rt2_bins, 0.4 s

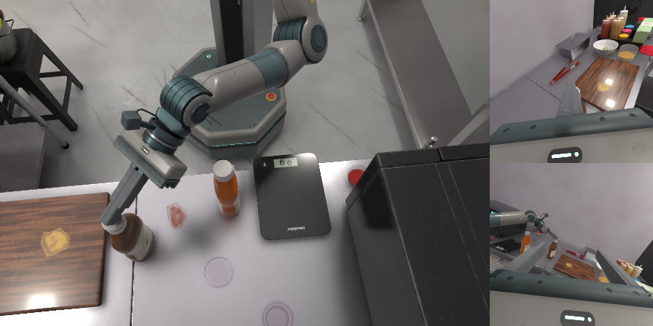R 554 -27 1188, 58 81 -7, 80 -56 20, 128. L 778 458 1022, 87 -4 -49, -5 -100 -1, 0. Camera 760 788 1650, -32 -30 -90, -64 77 -3

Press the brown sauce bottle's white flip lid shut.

0 128 128 128 128 128 128 0 128 128 124 128 128 128 255
